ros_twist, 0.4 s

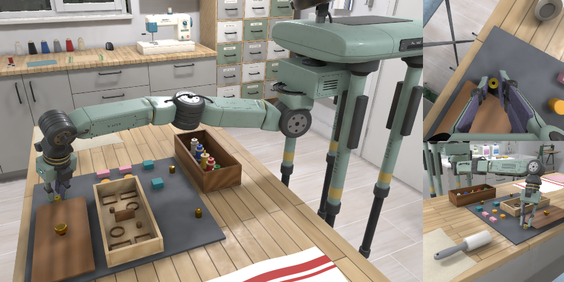R 978 -32 37, 20 -34 -92, -87 -50 0, 19. Base. Camera 871 841 585, -35 -82 -45, -92 39 0

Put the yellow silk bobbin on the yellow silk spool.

twist: {linear: {x: -0.105, y: -0.003, z: 0.069}, angular: {x: 0.00, y: 0.00, z: -0.06}}
gripper: {position: 0.014}
cmd_vel: {linear: {x: 0.000, y: 0.000}, angular: {z: 0.000}}
